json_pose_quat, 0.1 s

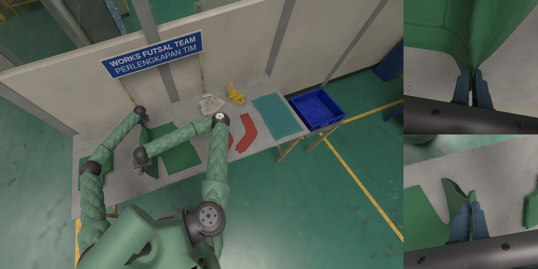R 534 78 1054, 0 31 -95, 1 95 31, 6. L 957 51 942, 11 26 -96, -4 97 25, 7. Base. Camera 45 -273 2160, 46 -8 -88, -33 -94 -9
{"right": {"position": [0.534, 0.078, 1.054], "rotation": [0.001, 0.006, 0.987, 0.158], "gripper": 0.006}, "left": {"position": [0.957, 0.051, 0.942], "rotation": [0.055, -0.011, 0.990, 0.128], "gripper": 0.007}, "base": [0.000, 0.000, 0.000]}

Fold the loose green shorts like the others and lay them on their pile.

{"right": {"position": [0.534, 0.043, 1.060], "rotation": [0.001, 0.006, 0.985, 0.174], "gripper": 0.007}, "left": {"position": [0.958, 0.032, 0.947], "rotation": [0.063, -0.016, 0.988, 0.139]}}
